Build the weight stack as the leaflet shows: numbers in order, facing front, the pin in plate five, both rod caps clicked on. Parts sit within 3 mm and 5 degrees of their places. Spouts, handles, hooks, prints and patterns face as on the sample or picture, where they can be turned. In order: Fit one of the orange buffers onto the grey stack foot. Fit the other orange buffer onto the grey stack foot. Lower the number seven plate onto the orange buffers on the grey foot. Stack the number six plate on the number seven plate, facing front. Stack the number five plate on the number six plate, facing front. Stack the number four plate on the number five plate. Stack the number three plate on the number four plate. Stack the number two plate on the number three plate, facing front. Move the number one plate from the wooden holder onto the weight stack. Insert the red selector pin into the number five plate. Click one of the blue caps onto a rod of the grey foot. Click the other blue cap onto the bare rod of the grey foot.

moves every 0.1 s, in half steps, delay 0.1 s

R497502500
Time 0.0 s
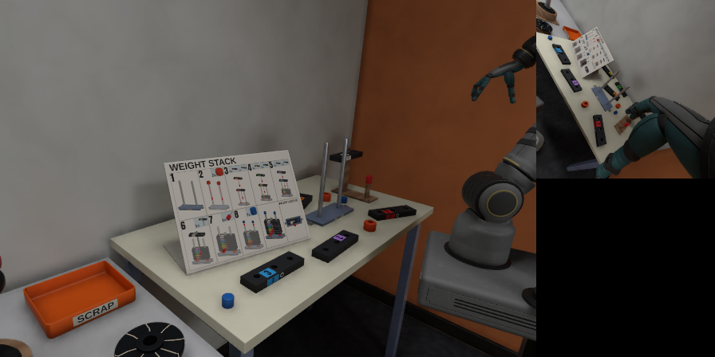C517 R670511521500600500411500546081t513490603i518589604m503590605e672510452

R497498500
R497484500e500482503
R499466501e499464504
R497450503e499450507
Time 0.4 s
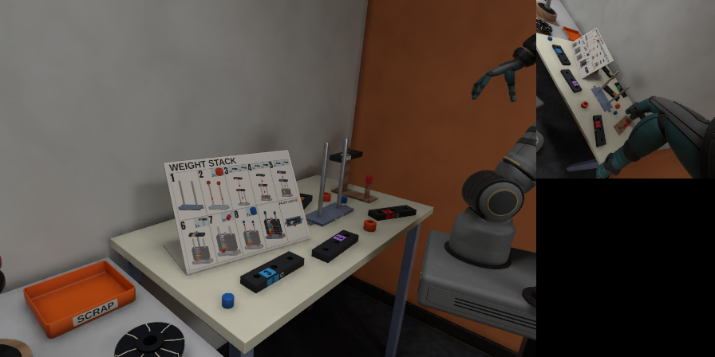C517 R670509520500600500411500546081t513490603i518589604m503590605e672510453

R499444501e499448510
R497446500e499450507
R497454500e500452503
R497468500e503452491
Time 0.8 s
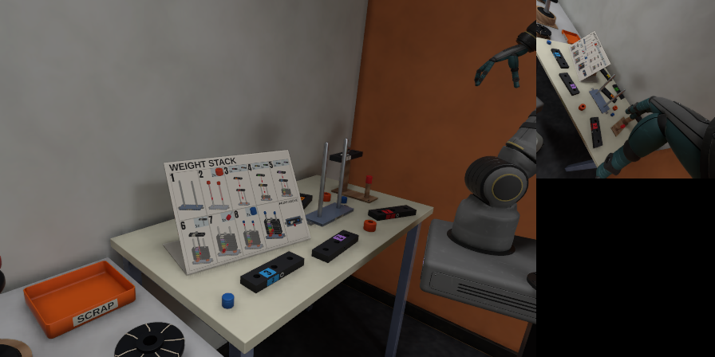C517 R670498521500600500411500546081t513490603i518589604m503590605e671501454

hold
hold
hold
hold
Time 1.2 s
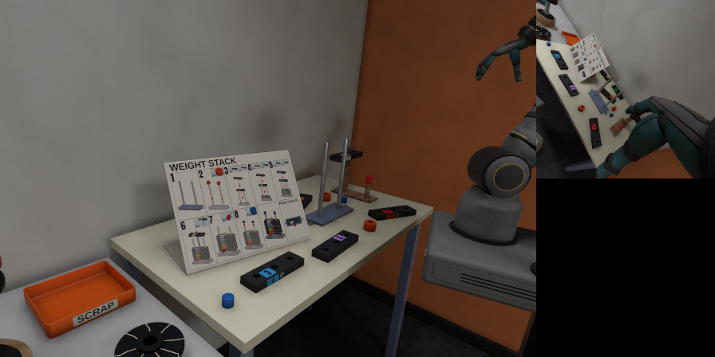C517 R670495520500600500411500546081t513490603i518589604m503590605e672494452

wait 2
R493502502
R477498501503496497500
R452492499508490494500
R422490498511482491500e461478480
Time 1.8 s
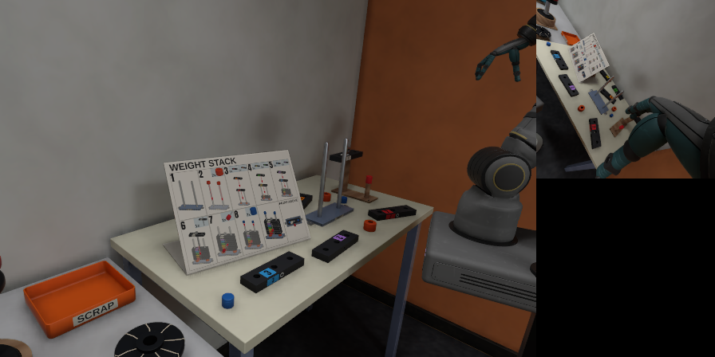C517 R669495521500600500411500546081t513490603i518589604m503590605e671494452

R390496501511476488500e445470476
R362514507508470486500e430466478
R339542514502466483500e417466483
R329582521495466485500e406468495
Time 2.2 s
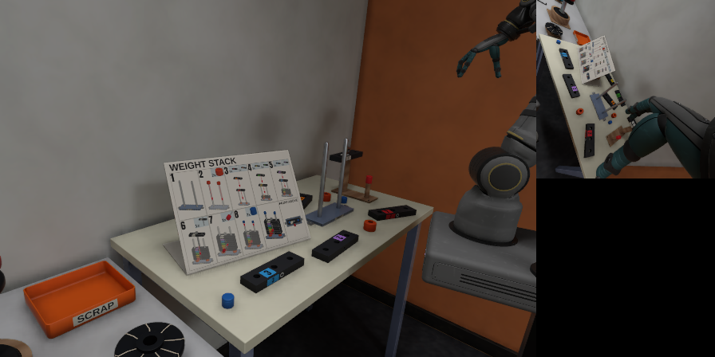C517 R652494521507599507406504533081t513490603i518589604m503590605e663490448

R330626527484468488500e401474512
R341672526473472494500e402482532
R365708519462480500500e408490551
R391734502454488509500
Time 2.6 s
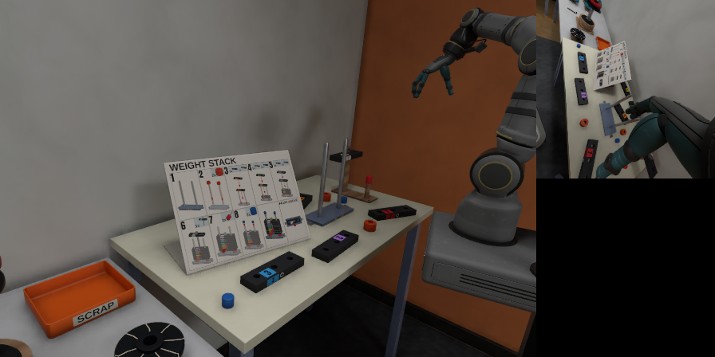C517 R622513525515599502402514513081t513490603i518589604m503590605e645485449

R420742480449498513500
R442732457448506517500e456514582
R458708436450512519500e477520583
R471676423454516520500e497522577
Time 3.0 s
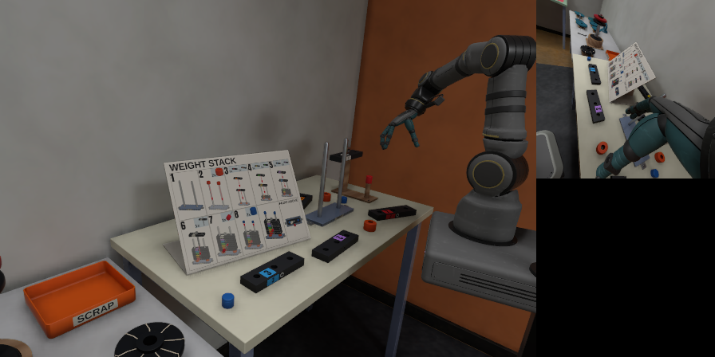C517 R605555521509596472401511505081t513490603i518589604m503590605e632485462

R476640420460516517500e505522565
R481602427468516514500e510520551
R485570442476512511500e511516538
R490540464485508508500e509510522
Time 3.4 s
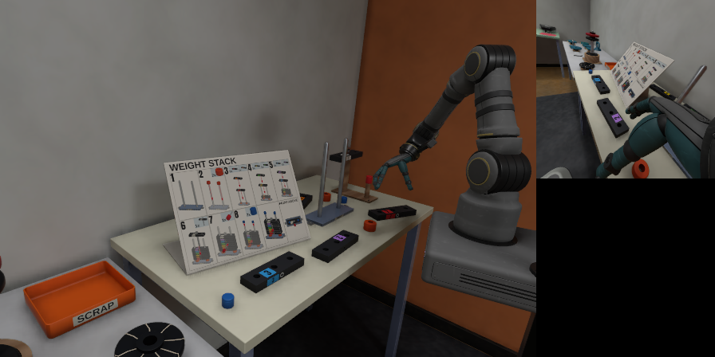C517 R600582507495585448401502513081t513490603i518589604m503590605e632490475

R495520482
hold
hold
hold
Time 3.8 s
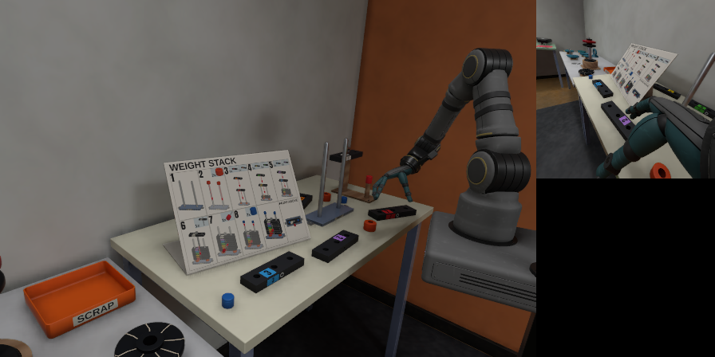C517 R599587502490581442401500516081t513490603i518589604m503590605e634491478

hold
hold
hold
R499504501
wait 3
R499502501
B504502491
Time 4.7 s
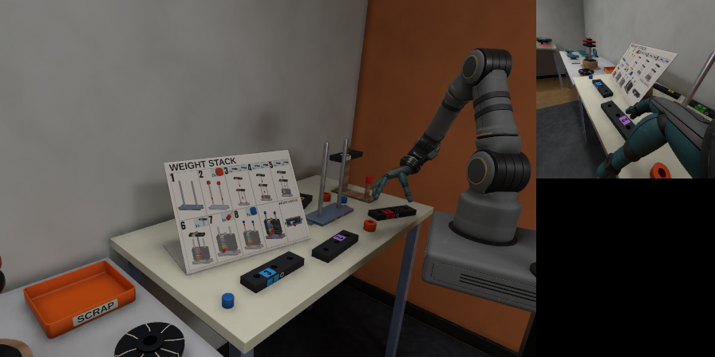C517 R599587502490581442401500516081t513490603i518589604m503590605e634491478

B511505475
B518508457
B524509444
B527510437
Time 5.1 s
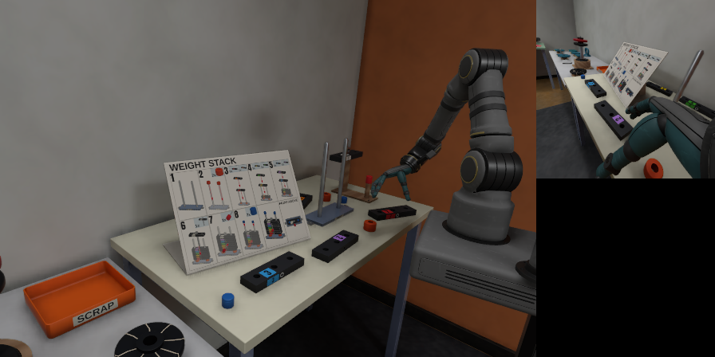C517 R599587506485581443403500525081t513490603i518589604m503590605e632491479

B526510438
B522509447
B516507462
B508504481
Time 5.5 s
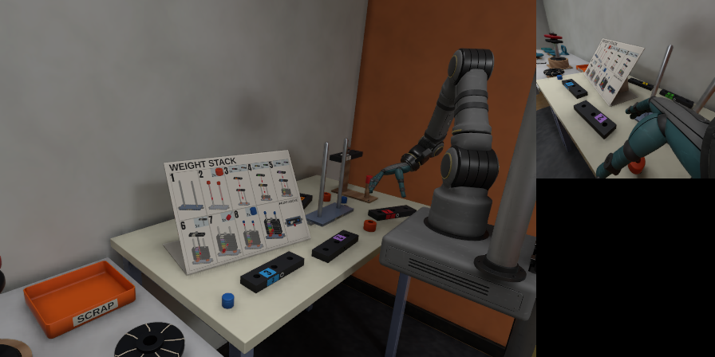C517 R599587516476581447409500541081t513490603i518589604m503590605e627491484

hold
hold
hold
hold
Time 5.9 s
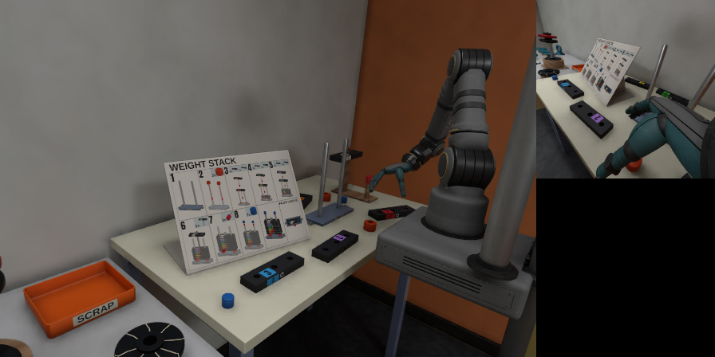C517 R599587517475581447409500542081t513490603i518589604m503590605e626491484

R497490501t500501501i500499501m500498500
R498482504t500507501i500493501m500493500
R494506517t500511501i500488501m500488500
R488544537t500508501i500490500m500488500
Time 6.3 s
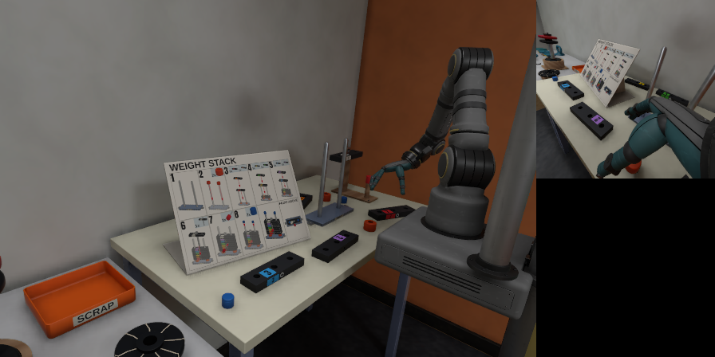C517 R599585517475581447409500542078t513494604i518583606m503585605e626490483

R481578549t500506500m500495500
R480592552500502500500t500504500i500500499m500497500
R478592547t500505500i500499500m500498500
R478586538t500514500i500493500m500494499
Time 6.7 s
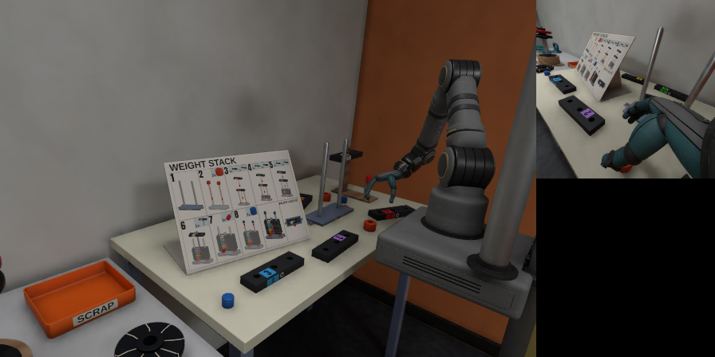C517 R596598525475581447409500543062t513502605i518576605m503577605e627497494

R484570526t500501500i500499500m500499500
R490552515t500497500i500502500m500501500
R496530507
Ri500502500
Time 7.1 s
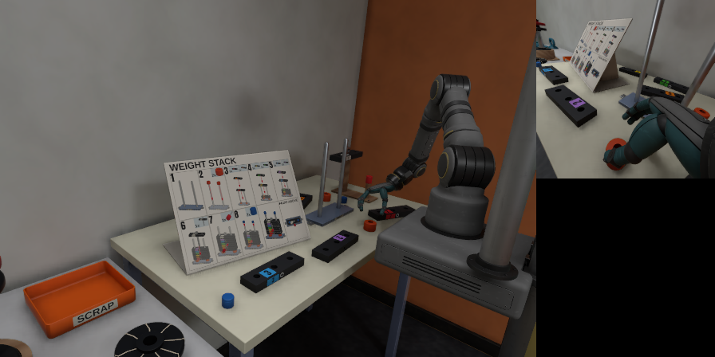C517 R594610529475581447410500543057t513505605i518575606m503575605e628507505

hold
hold
R500514500
R500530500
R500546500
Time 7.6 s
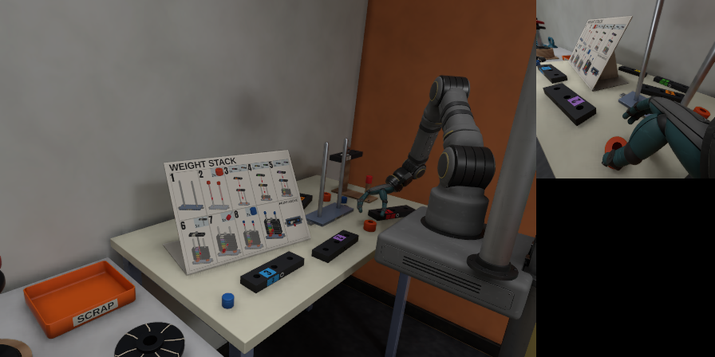C517 R594611530475581447410500543060t513503605i518576606m503575605e628508506

R498554499
R500550500
R500538500
R500522500
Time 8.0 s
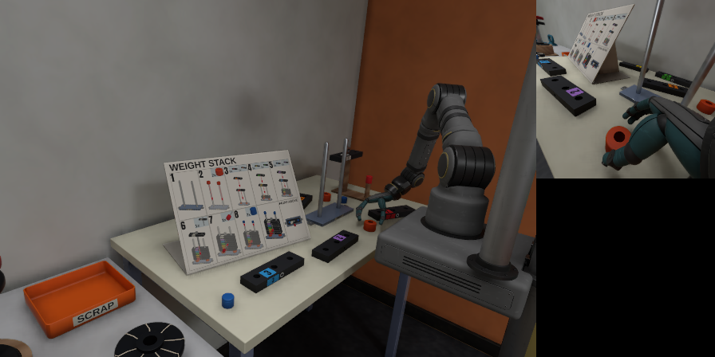C517 R594619529475581447410500543060t513503605i518576606m503575605e629514510

hold
hold
hold
Rt500502500i500498500m500497500
Rt500504500i500496500m500495500
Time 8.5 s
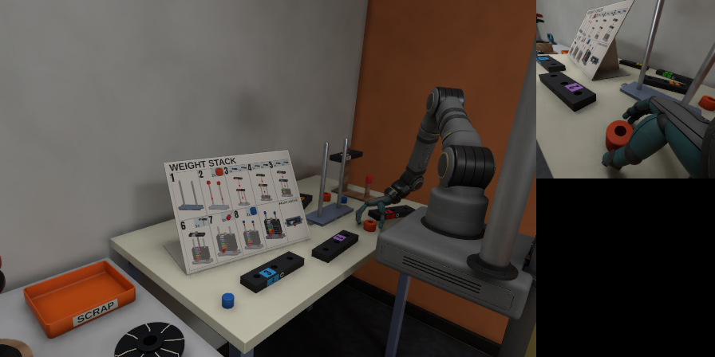C517 R594622529475581447410500543060t513503605i518576606m503575605e629516511

Rm500495500
Rt500504500i500496500m500495500
Rt500504500i500496500m500495500
Rt500504500i500496500m500495500
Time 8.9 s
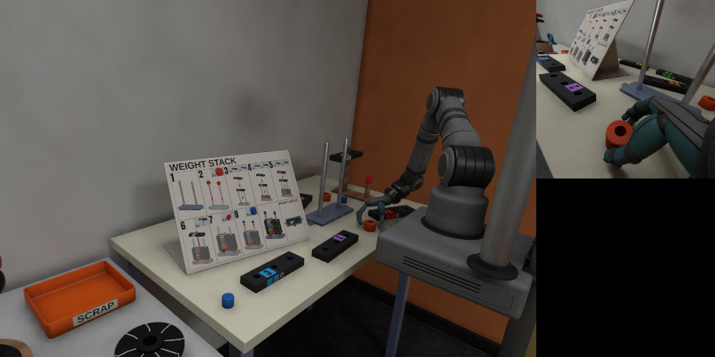C517 R594622529475581447410500543050t513507605i518571606m504569605e629516511

Rt500504500i500496500m500495500
Rt500504500i500495500m500495500
Rt500504500i500495500m500495500
Rt500504500i500495500m500495500
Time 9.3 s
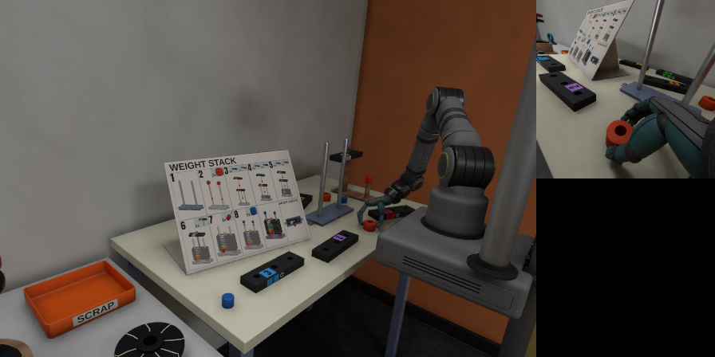C517 R594622529475581447410500543040t513512605i518566606m504563605e629516511

Rt500499500i500494500m500501500
Ri500494500m500501500
Rt500504499i500498499m500498499
Rt501513498i500495498m500495499
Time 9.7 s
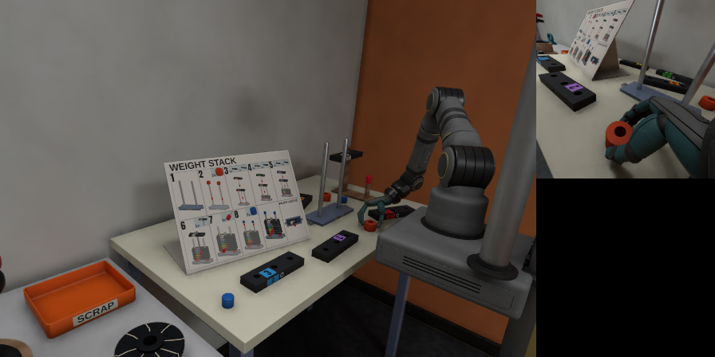C517 R594622529475581447410500543039t513510605i518561606m504563605e629516511

Rt501516498i500494498m500494499
Rt501512499i500494499m500496500
Rt500513498i500492499m500495499
R499490502
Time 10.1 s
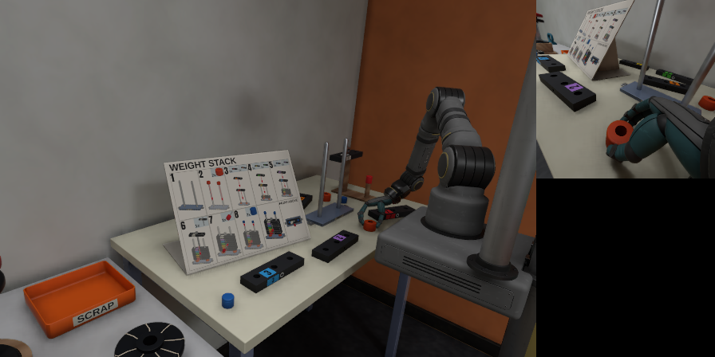C517 R594622529475581447410500543036t513513604i518562605m503562605e629516511

R497472501
R491444504500502500500t501513498
R483418507500504500500
R472396510500506500500t501514498i499491498
